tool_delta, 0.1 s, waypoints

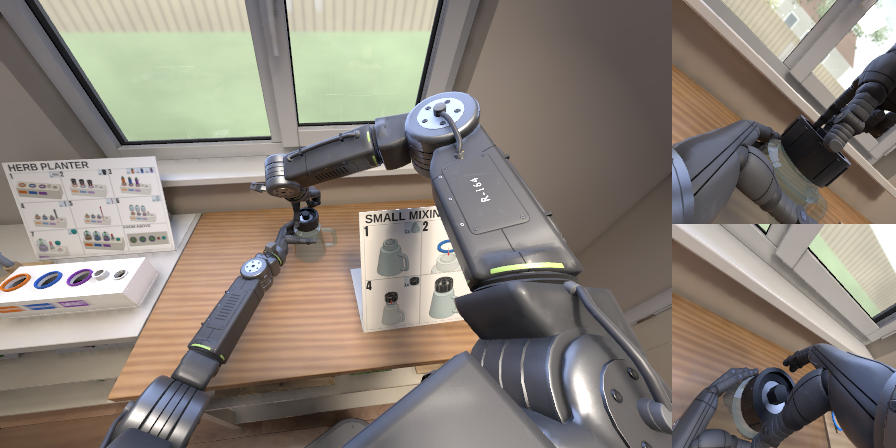R -90 413 494, 1 100 0, 30 0 95, 81, tips 13 -11 103, 20 89 104, 5 90 105, -9 34 56, -18 32 50. L -89 480 496, 88 7 47, 47 0 -88, 81, tips 13 17 100, 18 -87 105, 3 -88 105, -11 -88 102, -24 -88 86. Base. Head -29 43. Camera 1375, 0 68 73, 100 0 0

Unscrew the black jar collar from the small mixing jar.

R500500506500500522500t500500500m500500500r500500500l500500500 L500500500500500500498t500493504i500502499m500512500r500501501l501499499 B500500500 E501500
